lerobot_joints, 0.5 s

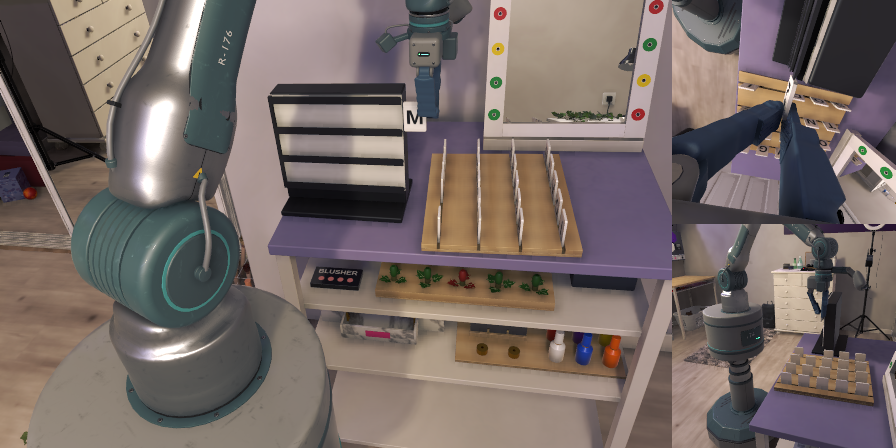R joints -2 31 93 0 57 69, 605 16 213, -1 0 -100, 93 37 -1, 3. Torso joints 162. Camera -179 -437 638, 60 54 -58, 61 -79 -11
{"j1.pos": -1.5, "j2.pos": 30.5, "j3.pos": 93.1, "j4.pos": 0.2, "j5.pos": 56.6, "j6.pos": 69.4, "grip.pos": 3, "t1.pos": 162.3}

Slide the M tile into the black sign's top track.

{"j1.pos": -2.6, "j2.pos": 30.0, "j3.pos": 94.1, "j4.pos": 0.3, "j5.pos": 56.2, "j6.pos": 70.5, "grip.pos": 0, "t1.pos": 162.3}
